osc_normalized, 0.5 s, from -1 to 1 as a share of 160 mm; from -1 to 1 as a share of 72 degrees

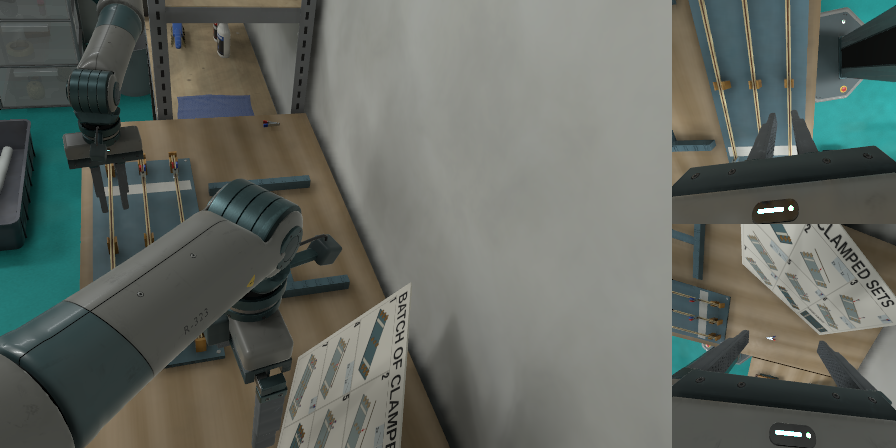R 396 -494 303, 0 0 -100, 0 -100 0, 128. L 323 94 89, 1 1 -100, -100 3 -1, 27. Base. Camera 271 -829 917, 38 62 -69, 90 -41 14

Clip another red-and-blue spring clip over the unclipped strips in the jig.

[0.000, 0.002, 0.001, 0.000, 0.000, 0.000, -1.00, 0.609, 0.411, 0.019, 0.066, -0.064, 0.501, 0.03, 0.000, 0.000, 0.000]
